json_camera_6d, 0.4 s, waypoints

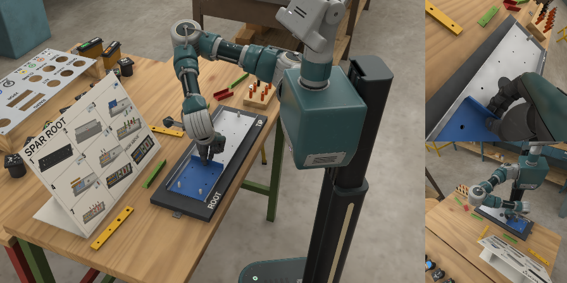R -20 58 1447, -2 83 55, 34 -51 79, 3, tips 15 36 124, 23 55 125, 6 54 125, -10 43 56, -22 41 51. Base. Camera 1013, 0 -77 -64
{"arm": {"position": [-0.020, 0.058, 1.447], "rotation": [-0.939, -0.203, 0.279, 0.344, -0.514, 0.786], "gripper": 0.003, "thumb": [0.015, 0.036, 0.124], "index": [0.023, 0.055, 0.125], "middle": [0.006, 0.054, 0.125], "ring": [-0.010, 0.043, 0.056], "little": [-0.022, 0.041, 0.051]}, "base": [0.000, 0.000, 0.000]}

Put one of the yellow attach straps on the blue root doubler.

{"arm": {"position": [-0.019, 0.030, 1.424], "rotation": [-0.939, -0.203, 0.278, 0.344, -0.514, 0.786], "gripper": 0.014, "thumb": [0.015, 0.032, 0.124], "index": [0.024, 0.061, 0.125], "middle": [0.007, 0.062, 0.125], "ring": [-0.010, 0.041, 0.065], "little": [-0.021, 0.039, 0.058]}, "base": [0.000, 0.000, 0.000]}
